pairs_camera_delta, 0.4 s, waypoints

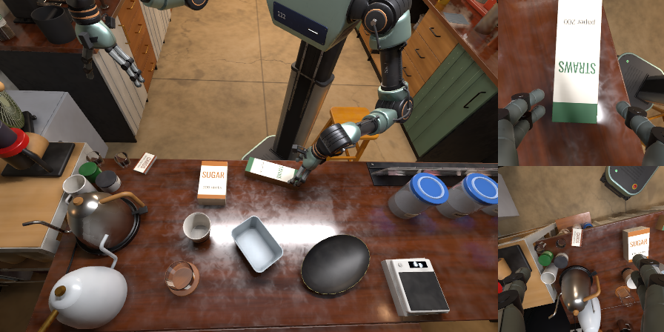R -384 -253 680, -4 61 79, 99 14 -6, 126, tips 0 -75 146, 12 74 147, -12 74 147. L 179 17 915, -34 42 84, 28 -81 52, 92, tips 0 54 145, 12 -55 146, -12 -55 146. Camera 847, 6 -53 -84

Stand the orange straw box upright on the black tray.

R: position x=+0 y=-1 z=+0 | L: position x=-18 y=+20 z=+37 rotation rx=+0.4 ry=-2.0 rz=+1.3 grip=-8 thumb thumb_x=+0 thumb_y=-4 thumb_z=+1 index index_x=+0 index_y=+7 index_z=+0 middle middle_x=+0 middle_y=+7 middle_z=+0
